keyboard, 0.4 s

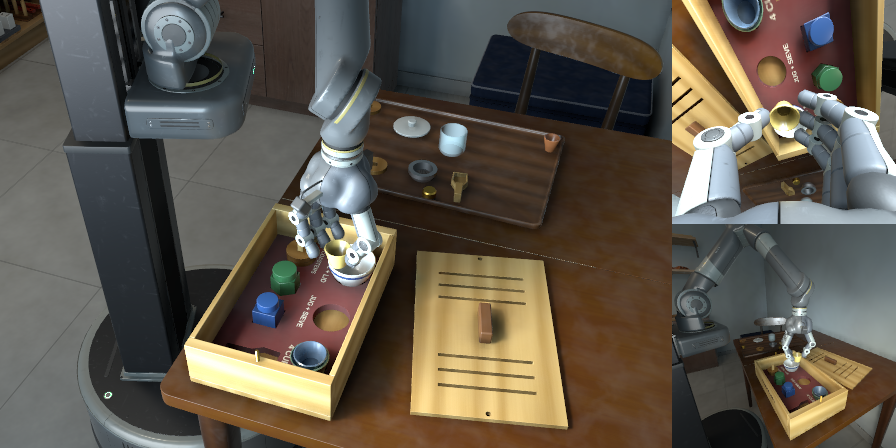R 10 791 894, -2 100 2, -74 -3 67, 37, tips 0 -31 176, 30 26 178, 0 30 179, -30 27 178. Base. Camera 936, 0 64 77, 100 -1 0

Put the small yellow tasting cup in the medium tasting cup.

> a27 f2 s92 e12 x15 thumb 0 -3 1 index 0 2 0 middle 0 3 1 ring 0 2 0
